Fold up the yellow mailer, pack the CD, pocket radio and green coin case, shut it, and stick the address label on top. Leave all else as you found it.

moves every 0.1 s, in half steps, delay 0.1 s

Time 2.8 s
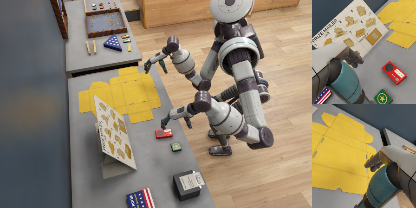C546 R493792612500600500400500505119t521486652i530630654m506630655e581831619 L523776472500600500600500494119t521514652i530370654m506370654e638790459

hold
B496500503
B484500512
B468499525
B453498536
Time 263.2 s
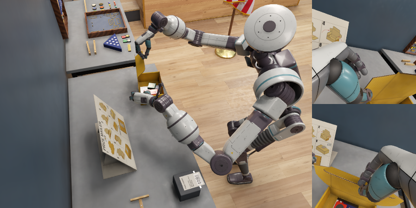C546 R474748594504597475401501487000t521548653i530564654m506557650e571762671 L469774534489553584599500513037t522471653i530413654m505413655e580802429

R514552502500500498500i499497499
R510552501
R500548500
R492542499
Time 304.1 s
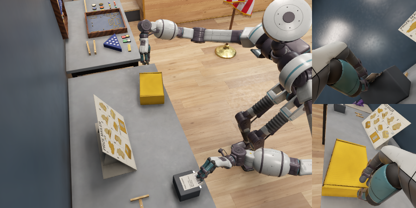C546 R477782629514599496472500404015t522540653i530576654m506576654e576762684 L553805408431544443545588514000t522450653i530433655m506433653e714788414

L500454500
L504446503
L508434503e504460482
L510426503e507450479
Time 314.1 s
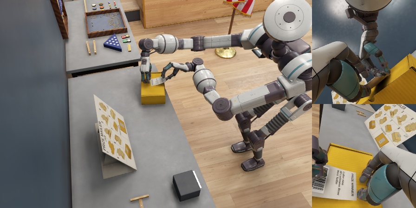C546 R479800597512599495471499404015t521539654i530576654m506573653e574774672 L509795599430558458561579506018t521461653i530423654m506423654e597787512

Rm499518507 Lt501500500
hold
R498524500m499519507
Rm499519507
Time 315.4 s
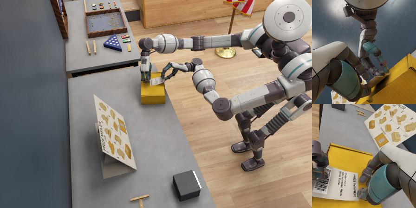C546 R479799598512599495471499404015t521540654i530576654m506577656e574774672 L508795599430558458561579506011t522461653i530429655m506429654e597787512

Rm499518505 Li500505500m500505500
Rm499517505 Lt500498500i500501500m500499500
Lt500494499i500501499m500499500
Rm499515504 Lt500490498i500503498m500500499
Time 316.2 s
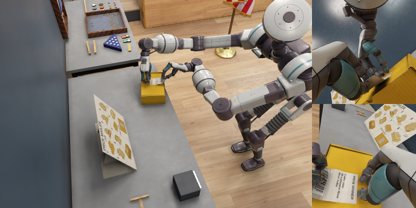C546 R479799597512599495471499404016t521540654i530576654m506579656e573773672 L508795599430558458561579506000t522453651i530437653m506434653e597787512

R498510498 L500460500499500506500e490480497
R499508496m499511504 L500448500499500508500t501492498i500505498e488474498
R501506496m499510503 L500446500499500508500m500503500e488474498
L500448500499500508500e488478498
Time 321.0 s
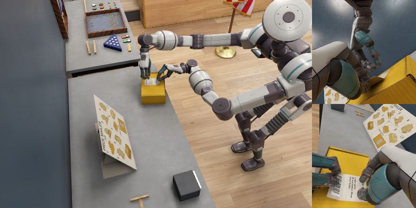C546 R478794599513599497470501404015t521540654i530576654m505576655e572769673 L499798598429561464561578512000t521453652i529438654m505435654e597788513

R501540496
R500520500
Rm500501501
R508510503
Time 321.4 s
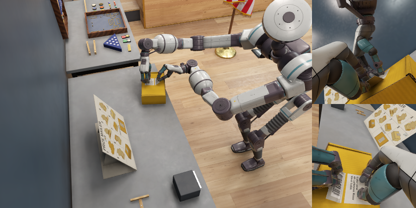C546 R478799597513599496471500404014t521540654i530576654m506574653e573773672 L499798598429561464561578512000t522453652i529438654m505435654e597788513

R516510504
R522510505m500503502
R522510503m500503503
R520508503m500504503
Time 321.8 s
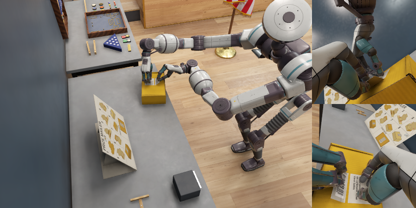C546 R481800598512599496470500404014t521541654i530576654m506574653e575774674 L499798598429561464561578512000t521453652i529438654m505435654e597788513

R522510501 Lt500491497m501503499
R522510503
R520510503m501505503 L500500500
R514514502
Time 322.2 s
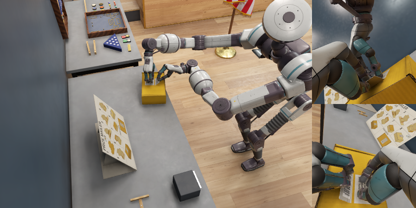C546 R485800598512599496470499404014t521541654i530576654m506575654e577775677 L499798598429561464561578512000t521453652i529438654m506435654e597788513

R508518501
R504520501m500505503
hold
hold
Rm499506504 L496498499t500496499i500503499m500501500
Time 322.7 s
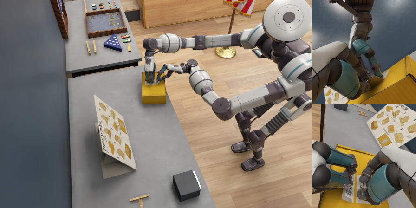C546 R486800598511599495470499405014t521541654i530576654m506574653e578776679 L499798598429561464561578512000t521453652i529438654m506435654e597788513

R502522500 L494494499t501500500i500501500m500501500
Rm499507504 L494492499t500501500i500499500m500499500
R502524502 L494494499
Rm500508505 L496496499t499500500i500498500m500498500
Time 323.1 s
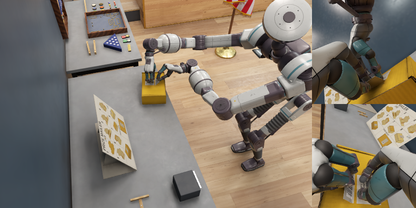C546 R486800598511599495470499404014t521541654i530576654m506574653e578776678 L499797598429561464561578512000t522455653i529438654m506435654e597788513

Lt499500499i500498500m500498500
Rm500509505 Lt499504499i500494500m500494500
Lt499506499i500490500m500492500
Rm500510505 Lt498506500i500491501
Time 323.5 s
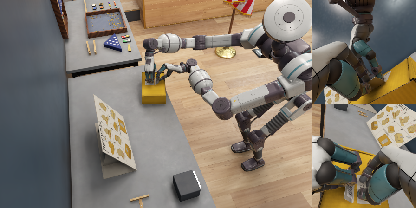C546 R486800598511599495470498404014t521541654i530576654m506574653e578776679 L498797598429561464561578512005t522458653i529435653m506431654e597788513

Li500494501
Lt499502501
Rm499510506
Rm499510506
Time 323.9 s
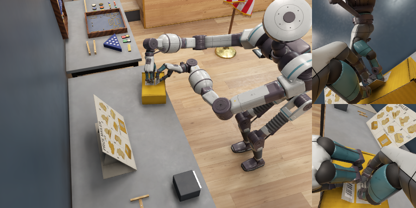C546 R486800598511599495470498404014t521541654i530576654m506575654e578776679 L499796598429561464561578512019t521465653i529426654m506425654e597788513

Rm499511506 Lt499499500
hold
Lt499498499
Rm500512506 L496504499
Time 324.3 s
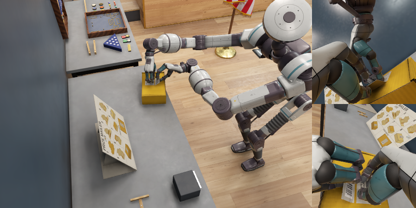C546 R486800598511599495470498405014t521541654i530576654m506575654e578776679 L499796598429561464561578512019t521464653i529425654m506425654e597788513

L494506499t499498499
L492506499t499498500
hold
Lt500500501
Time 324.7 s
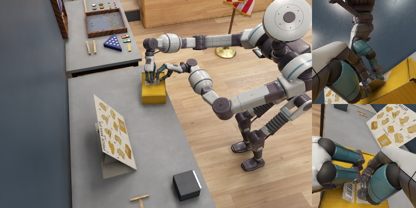C546 R486799598511599495470498405014t521541654i530576654m506575654e578776679 L498797598429561464561578512016t521462652i529425654m506425654e597788513

Rm500512505
Lt500502501
Rm500513505
L498504498t500503501
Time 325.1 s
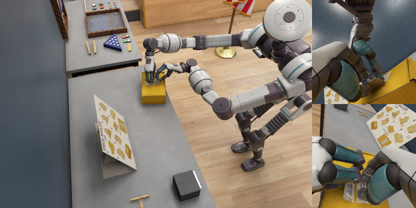C546 R486799598511599495470498405014t521541654i530576654m506575654e578776679 L498797598429561464561578512015t521460653i529425654m506425654e597788513

L502504498
Rm499513506 L504504499t500503500
L504504501e499494496
L506502501
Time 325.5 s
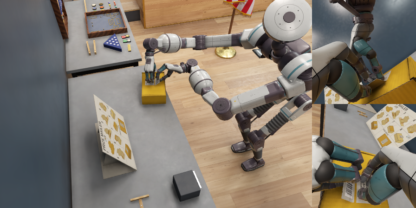C546 R486800598511599495470498405014t521541654i530576654m506575654e578776679 L499797598429561464561578512018t522464654i529425654m506425654e597788513

L508500501t499499499
L510500501t499498499
L506502501t500497500
Lt500497500
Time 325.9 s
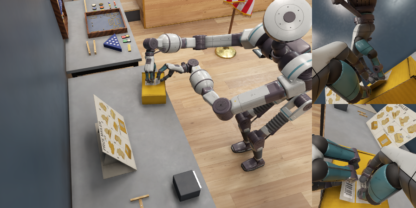C546 R486799598511599495470499405014t521541654i530576654m506575654e578776679 L501796598429561464561578512018t521464653i529425654m506425654e597788512

Rm500514506 Lt500497500
hold
hold
L510500501t500499500
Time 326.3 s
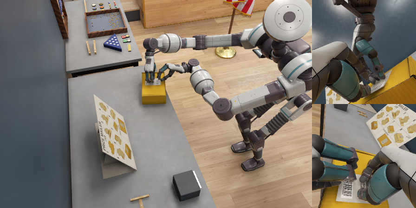C546 R486799598511599495470498405014t521541654i530576654m506575654e578776679 L502797598429561464561578512015t522460653i529425654m506425654e597788512

L526498501
L540498501498500500500
L549498498496500499500e504504484
R502518498 L559498500492500499500e502502484
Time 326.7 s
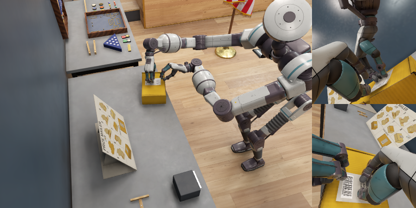C546 R486800598511599495470498405014t521541654i530576654m506575654e578776679 L508796598429560464561579512014t522459653i529425654m506425654e598789511

R506514499m499515506 L567500497490500499500e502504484
R512512500 L565518497490500499500e513524490
R520514499 L555536495492498499500e531550496
R524516499 L533558498e536556505
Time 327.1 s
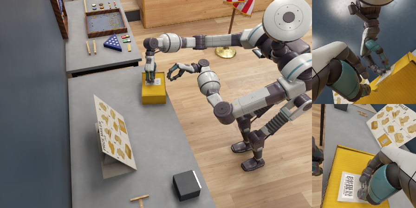C546 R487799599511599495470499405016t521541654i530576654m505579656e579776680 L521797597429558461561579506014t522459653i529425654m506425654e599791507

R526516500m500509504 L512572500e541562510
R524518501m500506503 L492578499498500500500e543562512
R524518499m501503502 L486578500e537552511
R526518500m501501501 L488550498e519524507
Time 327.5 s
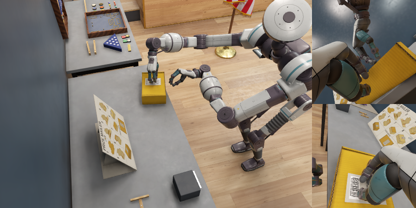C546 R491799598511599495470499405018t521541654i530576654m505583658e581776683 L523811597429558459562579506014t522459653i529425654m506425654e607803509

R526516501m501500501
R526516503m501499500
R524516503m501498500
R516516502m500498500
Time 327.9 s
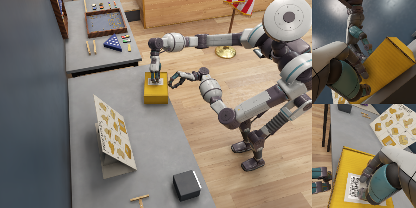C546 R496799598511599495470499405017t521540654i530576654m506581656e584777686 L522815597429558459561579505014t522459653i529425654m506425654e610806509

R508510501m500498500
R504492503m500497500 Li501497501
R505470507503502496500m500497500 Li501496501
R508446529502508500500m500497500
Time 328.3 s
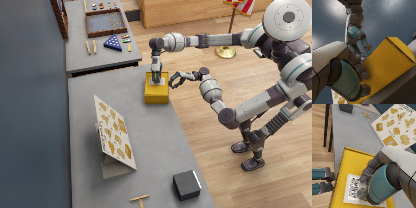C546 R498798599512599496470500405016t521540654i530576654m506578656e584777687 L522815597429558460561579505014t522459653i530426654m506425654e610806509

R515438554502514502500m500498499
R521444584503520504500m500498499 Li500498501
R525454596503524506500m500499499e557460586
R527456602505526507500
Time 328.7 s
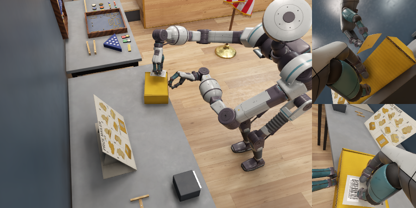C546 R500787611509599496460500408015t521540654i530576654m506575655e588772695 L522815597429558460561579505015t522460653i530424655m506425654e610806509

R529458603503526506500m500500499
R527456602503526506500
R529458603503526506500 Li500499500
R527456600505526507500
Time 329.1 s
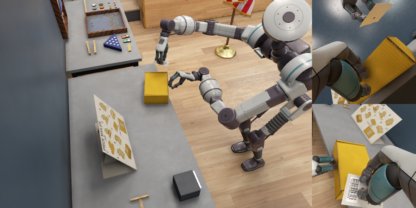C546 R506779631504600498444500417014t521540654i530576654m506575654e602763713 L522815597429558460561579505015t522459653i530424655m506425654e610806509

R526460594505526505500
R516474561504516503500
R507490525m500501500
R500502500500500500500 Li500501499
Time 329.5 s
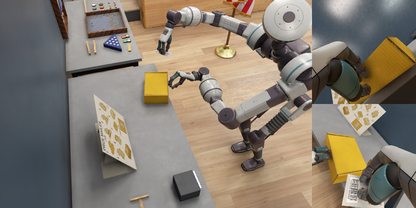C546 R510772647500600500433500426014t521540654i530576654m506575654e616751725 L522815597429558460561579505015t522459653i530423655m506425654e610806509

hold
Li500501500
hold
hold
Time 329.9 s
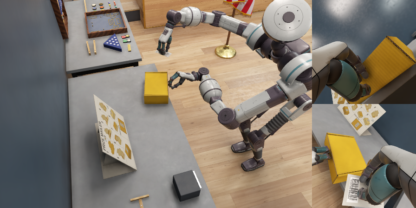C546 R510772647500600500433500426015t521540654i530576654m506576654e617750725 L522815597429558459561579505015t522459653i530425654m506425654e610806509

Rm500500501 L502498502
R498502500 L504498503
hold
hold
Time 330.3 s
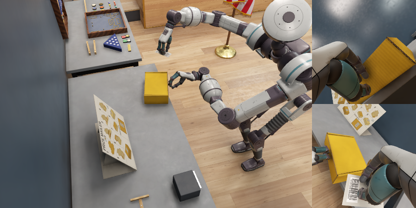C546 R510772647500600500433500426015t521540654i530576654m506576655e617750725 L522814597429558460561579505014t522459653i530425655m506425654e610806509

hold
L500500500
hold
Rm500499499
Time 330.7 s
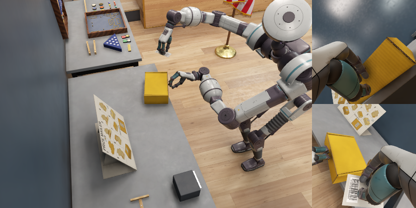C546 R510772647500600500433500426015t521540654i530576654m506576655e617750725 L523814597429558459561579505014t522459653i530425655m506425654e610806509

hold
hold
hold
hold
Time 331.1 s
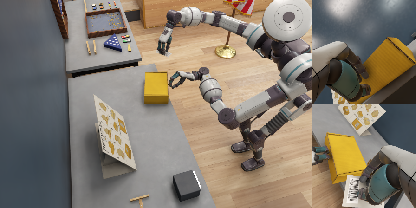C546 R510772647500600500433500426014t521540654i530576654m506575654e617750725 L523814597429558459561579505014t522459653i530425655m506425654e610806509

Rm500501500
hold
hold
hold
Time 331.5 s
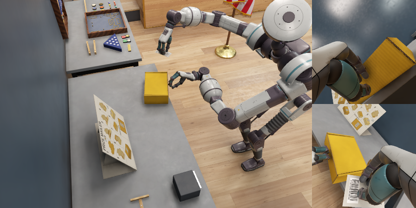C546 R510772647500600500433500426015t521540654i530576654m506576654e617750725 L523814597429558459561579505014t522459653i530425655m506425654e610806509

R485504478498494498500 L494500499
R470506456498488498500e445540458 L486500500
R460510438497484496500 L476500499
R458510438499484496500 L472500498
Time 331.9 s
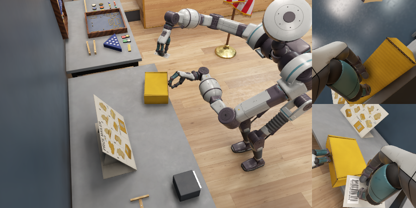C546 R506773641501600499437500423015t521540654i530576654m506576654e612754721 L521814598429558459561579505014t522459653i530426654m506425654e609806510

R462510438499484496500 L470500500
R464508441499484496500 L470500500
R461506442497484496500m500499501 L468500500i500498500e489486507
R462508440497484496500 L468500498
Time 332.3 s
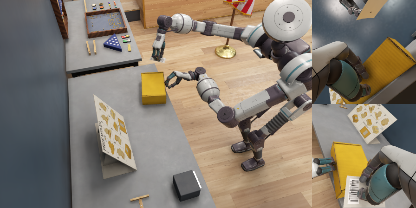C546 R499774629505600498446501416015t521540654i530576654m506576654e598762709 L515814597429558459561579505014t522459653i530426654m506425654e608805511

R460510440499484496500 L466500499
R462510440498484498500 L468502500i500498501
R462508440498484498500 L468500500i500498501
R462508440498484498500m500501499 L470500498
